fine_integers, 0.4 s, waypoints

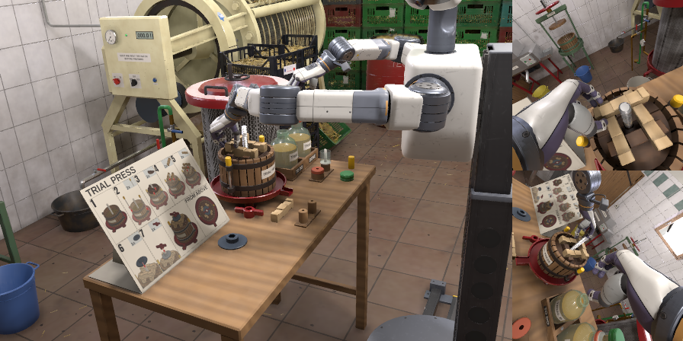R 508 -214 1088, 34 0 -94, 76 59 28, 32, tips 15 23 125, 24 70 125, 7 70 125, -10 40 66, -22 39 59. L 691 -8 988, -2 -28 -96, -99 15 -2, 33, tips 15 -23 124, 24 -71 125, 7 -71 125, -10 -42 63, -22 -39 58. Base. Camera 25 1417 1530, 35 -86 -38, -93 -35 -7
50778,-21447,108757,12733,25212,2298,3205,1543,2319,12452,2367,7045,12502,650,7003,12493,-1000,4021,6596,-2165,3884,5937,69065,-841,98821,19081,-22159,3005,3280,1500,-2299,12423,2395,-7091,12540,661,-7068,12477,-994,-4169,6319,-2151,-3936,5812,0,0,0

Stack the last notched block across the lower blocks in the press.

50796,-21425,108779,12734,25212,2297,3247,1557,2317,12454,2366,7040,12504,648,6996,12497,-1006,4019,6548,-2074,3892,5865,69008,-758,100618,19081,-22160,3004,3303,1493,-2331,12424,2391,-7122,12547,667,-7132,12485,-990,-4026,6525,-2138,-3940,5898,9,16,0
